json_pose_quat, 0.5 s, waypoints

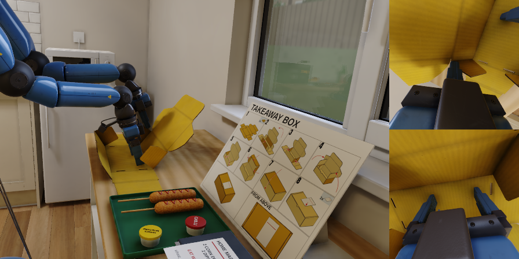R 587 -46 18, 26 0 -96, -1 -100 0, 93. L 659 122 90, 39 -1 -92, -92 2 -39, 0. Base. Camera 373 -1097 417, 37 89 -26, 93 -36 7
{"right": {"position": [0.587, -0.046, 0.018], "rotation": [0.001, 0.991, -0.004, 0.133], "gripper": 0.093}, "left": {"position": [0.659, 0.122, 0.090], "rotation": [0.140, -0.684, 0.702, -0.142], "gripper": 0.000}, "base": [0.000, 0.000, 0.000]}

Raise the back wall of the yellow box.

{"right": {"position": [0.587, -0.047, 0.001], "rotation": [0.001, 0.991, -0.004, 0.131]}, "left": {"position": [0.611, 0.124, 0.084], "rotation": [0.156, -0.679, 0.700, -0.159]}}
